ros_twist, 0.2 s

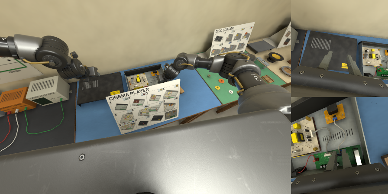R 572 -210 57, 32 17 -93, 9 -99 -14, 16. L 571 240 235, 57 0 -82, 0 -100 0, 46. Base. Camera 114 -11 701, 47 -8 -88, -17 -99 0

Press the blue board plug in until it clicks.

right_twist: {linear: {x: 0.017, y: -0.013, z: 0.001}, angular: {x: -0.39, y: -0.22, z: 0.03}}
right_gripper: {position: 0.000}
left_twist: {linear: {x: 0.000, y: 0.000, z: 0.000}, angular: {x: 0.00, y: 0.00, z: 0.00}}
left_gripper: {position: 0.046}
cmd_vel: {linear: {x: 0.000, y: 0.000}, angular: {z: 0.00}}
